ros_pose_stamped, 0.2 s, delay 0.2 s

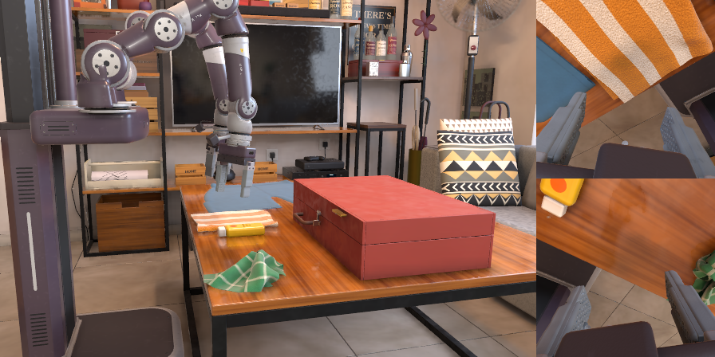R 368 -151 168, -14 -6 -99, 65 -76 -5, 77. L 368 147 171, -13 7 -99, -72 -69 5, 77. Base. Camera 169 -1345 423, 24 95 -18, 97 -24 0
right_pose: {position: {x: 0.3679, y: -0.1514, z: 0.1684}, orientation: {x: 0.936, y: 0.345, z: -0.074, w: 0.003}}
right_gripper: {position: 0.0768}
left_pose: {position: {x: 0.3684, y: 0.1472, z: 0.1711}, orientation: {x: -0.916, y: 0.394, z: 0.075, w: 0.005}}
left_gripper: {position: 0.0770}
base: {forward: 0.0000, left: 0.0000, turn_left: 0.000}

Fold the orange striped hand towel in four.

right_pose: {position: {x: 0.3853, y: -0.0849, z: 0.1466}, orientation: {x: 0.874, y: 0.484, z: -0.045, w: -0.002}}
right_gripper: {position: 0.0708}
left_pose: {position: {x: 0.3846, y: 0.1671, z: 0.1479}, orientation: {x: -0.855, y: 0.517, z: 0.049, w: 0.004}}
left_gripper: {position: 0.0710}
base: {forward: 0.0000, left: 0.0002, turn_left: 0.000}
